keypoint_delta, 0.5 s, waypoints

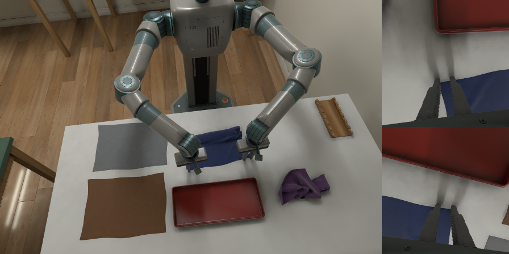R -52 1059 400, 0 100 2, -98 0 -20, 22. L 208 1058 453, 0 100 2, -98 0 -20, 21. Base. Camera 1934, -5 86 51, 100 6 0

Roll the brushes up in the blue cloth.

R497504501496501494505501495 L501504500501501498501501498 B500500500
